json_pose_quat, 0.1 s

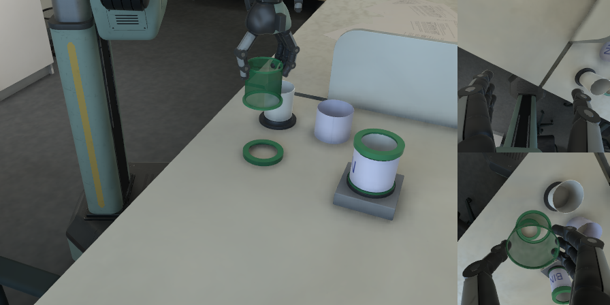R 383 -392 185, -1 -1 -100, 89 45 -1, 74, tips 0 -48 145, 23 38 146, 0 44 146, -23 38 146. L 483 -48 235, 0 0 -100, 0 -100 0, 126, tips 0 76 145, 23 -74 147, 0 -74 147, -23 -74 147. Camera 306 -1345 622, 0 82 -57, 100 0 0
{"right": {"position": [0.383, -0.392, 0.185], "rotation": [0.002, -0.523, -0.852, 0.006], "gripper": 0.074, "thumb": [0.000, -0.048, 0.145], "index": [0.023, 0.038, 0.146], "middle": [0.000, 0.044, 0.146], "ring": [-0.023, 0.038, 0.146]}, "left": {"position": [0.483, -0.048, 0.235], "rotation": [0.002, -1.000, 0.000, 0.001], "gripper": 0.126, "thumb": [0.000, 0.076, 0.145], "index": [0.023, -0.074, 0.147], "middle": [0.000, -0.074, 0.147], "ring": [-0.023, -0.074, 0.147]}}

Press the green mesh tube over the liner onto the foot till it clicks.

{"right": {"position": [0.407, -0.355, 0.190], "rotation": [0.002, -0.523, -0.852, 0.002], "gripper": 0.059, "thumb": [0.000, -0.015, 0.139], "index": [0.023, 0.022, 0.144], "middle": [0.000, 0.019, 0.143], "ring": [-0.023, 0.021, 0.144]}, "left": {"position": [0.484, -0.047, 0.235], "rotation": [0.001, -1.000, 0.000, 0.001]}}
